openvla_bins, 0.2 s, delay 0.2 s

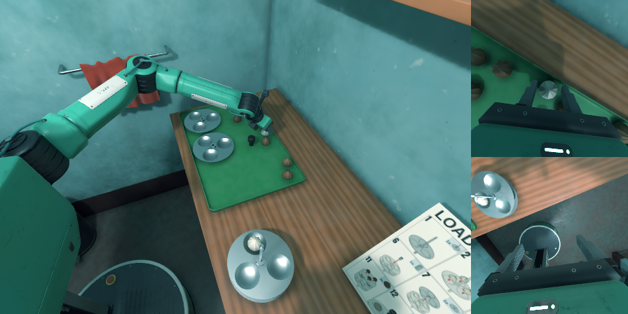R -46 295 281, 4 67 74, 16 73 -66, 110. L 133 -125 1004, 42 29 86, 67 54 -51, 50. Base. Camera 706, -4 -67 -74

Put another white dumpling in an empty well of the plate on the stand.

128 128 128 128 128 128 255 128 128 128 128 128 128 116 128 128 128
